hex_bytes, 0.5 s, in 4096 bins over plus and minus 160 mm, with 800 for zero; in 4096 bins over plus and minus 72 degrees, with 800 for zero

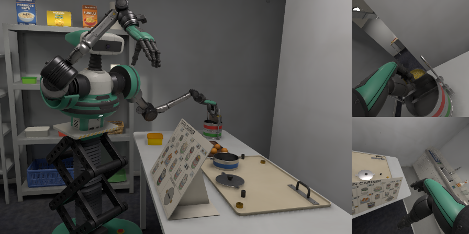R -111 37 1091, 0 100 0, 82 0 -57, 96, tips 15 -12 123, 21 106 124, 4 106 125, -13 107 122, -28 104 102. L 276 409 1971, 26 96 11, -89 28 -37, 0, tips 15 -42 124, 23 -55 125, 7 -55 125, -10 -43 56, -22 -41 51. Base. Camera 1312, 1 21 98, 100 -3 0

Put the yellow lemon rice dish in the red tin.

800800800800800800000800800800800800800800800800800800800800800800801821896800800800FFF8018168168008008007FE80D800800800800800800800800800800
